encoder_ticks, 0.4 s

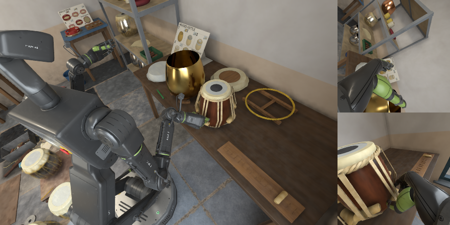R joints -8 13 -2 123 -36 -86 117, 415 -380 124, 69 -13 -71, -19 -98 0, 25, tips 15 20 124, 15 75 125, 6 44 70, -10 41 61, -22 39 56. L joints 29 28 -8 140 18 -71 126, 491 161 490, 65 -75 11, -76 -63 17, 96, tips 15 12 123, 21 -106 124, 4 -106 125, -13 -107 122, -28 -104 102. Torso joints 422. Base. Camera -114 -544 821, 54 40 -74, 41 -89 -17
1956,2199,2026,3450,1642,1065,3376,25,15,20,124,15,75,125,6,44,70,-10,41,61,-22,39,56,2378,2366,1952,3645,2257,1240,3476,96,15,12,123,21,-106,124,4,-106,125,-13,-107,122,-28,-104,102,422,0,0,2048

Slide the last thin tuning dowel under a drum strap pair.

1895,2209,2043,3519,1651,1042,3374,20,15,22,124,15,70,126,6,44,74,-10,42,65,-21,39,60,2380,2366,1951,3645,2257,1239,3476,96,15,12,123,21,-106,124,4,-106,125,-13,-107,122,-28,-104,102,421,0,0,2048
